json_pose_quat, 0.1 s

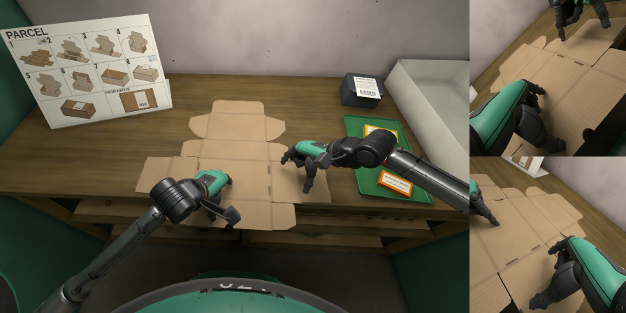R 412 -140 43, -16 20 -97, 88 48 -5, 65, tips 15 -10 123, 15 95 126, 6 44 75, -10 40 66, -21 39 60. L 337 56 13, -2 -8 -100, -94 33 -1, 67, tips 16 8 123, 15 -105 124, 6 -44 75, -10 -40 66, -21 -39 60. Base. Head 3 50. Camera 107 5 541, 58 4 -81, 6 -100 0
{"right": {"position": [0.412, -0.140, 0.043], "rotation": [0.121, -0.508, -0.851, -0.045], "gripper": 0.065, "thumb": [0.015, -0.010, 0.123], "index": [0.015, 0.095, 0.126], "middle": [0.006, 0.044, 0.075], "ring": [-0.010, 0.040, 0.066], "little": [-0.021, 0.039, 0.060]}, "left": {"position": [0.337, 0.056, 0.013], "rotation": [0.031, 0.579, -0.814, 0.029], "gripper": 0.067, "thumb": [0.016, 0.008, 0.123], "index": [0.015, -0.105, 0.124], "middle": [0.006, -0.044, 0.075], "ring": [-0.010, -0.040, 0.066], "little": [-0.021, -0.039, 0.060]}, "base": [0.000, 0.000, 0.000], "head": [0.056, 0.879]}

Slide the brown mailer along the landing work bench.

{"right": {"position": [0.430, -0.165, 0.068], "rotation": [0.271, -0.553, -0.785, -0.068], "gripper": 0.071, "thumb": [0.015, -0.012, 0.123], "index": [0.015, 0.105, 0.124], "ring": [-0.010, 0.040, 0.067]}, "left": {"position": [0.337, 0.055, 0.012], "rotation": [0.032, 0.579, -0.814, 0.028], "gripper": 0.065, "thumb": [0.016, 0.007, 0.123], "index": [0.016, -0.104, 0.125], "ring": [-0.010, -0.040, 0.067]}}
